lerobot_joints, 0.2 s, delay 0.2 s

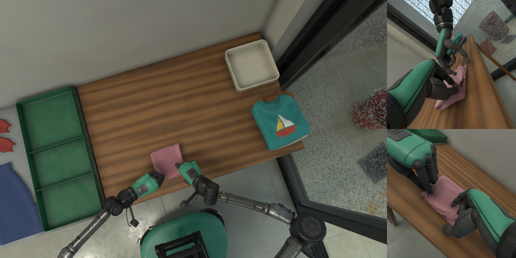R joints 72 69 -84 125 41 -43 61, 477 -145 30, 3 23 -97, 96 25 9, 32, tips 15 15 124, 15 80 125, 6 43 74, -10 40 66, -21 39 60. L joints 69 42 -84 102 111 -17 -64, 489 -57 40, 29 -48 -83, -4 86 -51, 0, tips 16 -36 125, 16 -53 126, 7 -45 63, -10 -43 56, -22 -42 51. Torso joints 203. Base. Camera 465 -191 1164, 16 -5 -99, -32 -95 0
{"right_j1.pos": 72.4, "right_j2.pos": 69.3, "right_j3.pos": -84.4, "right_j4.pos": 125.1, "right_j5.pos": 41.2, "right_j6.pos": -42.8, "right_j7.pos": 61.2, "right_grip.pos": 33, "right_thumb_x.pos": 15.0, "right_thumb_y.pos": 14.6, "right_thumb_z.pos": 124.0, "right_index_x.pos": 14.8, "right_index_y.pos": 79.8, "right_index_z.pos": 124.8, "right_middle_x.pos": 6.1, "right_middle_y.pos": 43.4, "right_middle_z.pos": 74.2, "right_ring_x.pos": -9.6, "right_ring_y.pos": 39.8, "right_ring_z.pos": 66.0, "right_little_x.pos": -21.4, "right_little_y.pos": 39.2, "right_little_z.pos": 59.6, "left_j1.pos": 68.8, "left_j2.pos": 42.4, "left_j3.pos": -83.5, "left_j4.pos": 102.4, "left_j5.pos": 110.8, "left_j6.pos": -17.2, "left_j7.pos": -64.3, "left_grip.pos": 0, "left_thumb_x.pos": 15.6, "left_thumb_y.pos": -36.2, "left_thumb_z.pos": 125.5, "left_index_x.pos": 16.3, "left_index_y.pos": -53.4, "left_index_z.pos": 126.0, "left_middle_x.pos": 6.6, "left_middle_y.pos": -44.9, "left_middle_z.pos": 62.7, "left_ring_x.pos": -10.0, "left_ring_y.pos": -43.1, "left_ring_z.pos": 56.0, "left_little_x.pos": -21.9, "left_little_y.pos": -41.9, "left_little_z.pos": 50.9, "t1.pos": 203.0, "forward.pos": 0.0, "left.pos": 0.0, "turn_left.pos": 0.0}

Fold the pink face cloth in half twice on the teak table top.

{"right_j1.pos": 71.7, "right_j2.pos": 70.4, "right_j3.pos": -84.4, "right_j4.pos": 126.5, "right_j5.pos": 39.5, "right_j6.pos": -42.7, "right_j7.pos": 62.2, "right_grip.pos": 33, "right_thumb_x.pos": 15.2, "right_thumb_y.pos": 14.4, "right_thumb_z.pos": 123.9, "right_index_x.pos": 14.8, "right_index_y.pos": 79.2, "right_index_z.pos": 124.8, "right_middle_x.pos": 6.1, "right_middle_y.pos": 43.1, "right_middle_z.pos": 74.5, "right_ring_x.pos": -9.7, "right_ring_y.pos": 39.8, "right_ring_z.pos": 66.1, "right_little_x.pos": -21.1, "right_little_y.pos": 39.4, "right_little_z.pos": 59.6, "left_j1.pos": 68.8, "left_j2.pos": 42.4, "left_j3.pos": -83.5, "left_j4.pos": 102.5, "left_j5.pos": 110.8, "left_j6.pos": -17.2, "left_j7.pos": -64.3, "left_grip.pos": 0, "left_thumb_x.pos": 15.4, "left_thumb_y.pos": -49.9, "left_thumb_z.pos": 121.0, "left_index_x.pos": 18.1, "left_index_y.pos": -40.3, "left_index_z.pos": 121.2, "left_middle_x.pos": 6.7, "left_middle_y.pos": -44.7, "left_middle_z.pos": 62.8, "left_ring_x.pos": -10.1, "left_ring_y.pos": -43.3, "left_ring_z.pos": 55.9, "left_little_x.pos": -21.5, "left_little_y.pos": -41.9, "left_little_z.pos": 50.8, "t1.pos": 203.0, "forward.pos": 0.1, "left.pos": 0.0, "turn_left.pos": 0.0}
